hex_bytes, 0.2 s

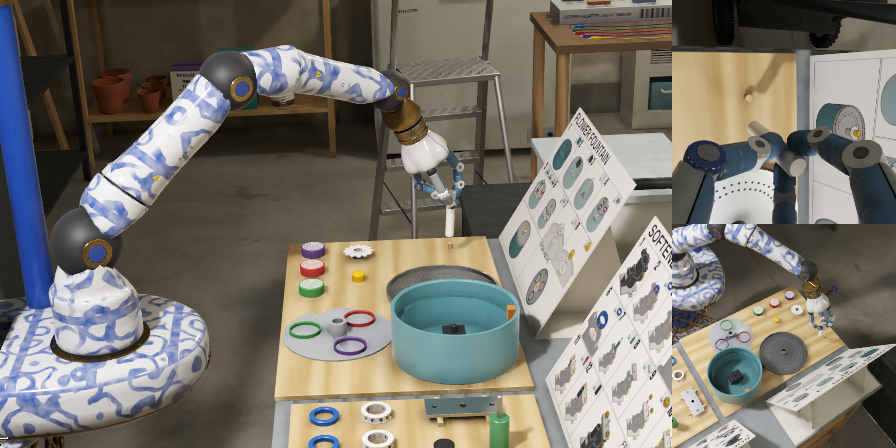R 178 754 1959, 43 89 17, 80 -29 -52, 9, tips 0 -9 145, 10 6 144, -15 9 145. Base. Camera 879, -2 38 93, 100 5 0

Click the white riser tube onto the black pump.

66993C6E97CD7AD899D9B800800800800800800800800800800800800
